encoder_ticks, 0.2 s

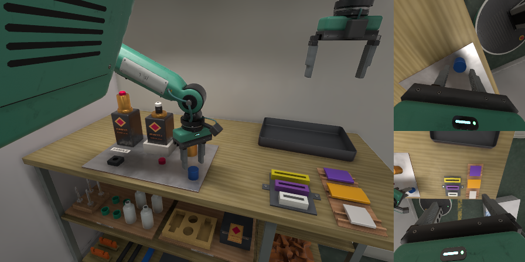R joints -20 104 8 111 98 -74 23, 462 -518 1141, 0 0 -100, 0 -100 0, 110. L joints 74 -10 -118 77 -101 63 134, 445 -163 864, -1 1 -100, -65 76 1, 50. Torso joints 805. Base. Camera -83 -240 1223, 90 11 -42, 12 -99 -1
1823,3235,2136,3310,3168,1211,2311,110,2888,1938,708,2925,898,2766,3568,50,805,0,0,2048

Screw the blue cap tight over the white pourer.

1823,3235,2136,3310,3168,1211,2311,110,2880,1936,704,2916,894,2761,3565,50,804,0,0,2048
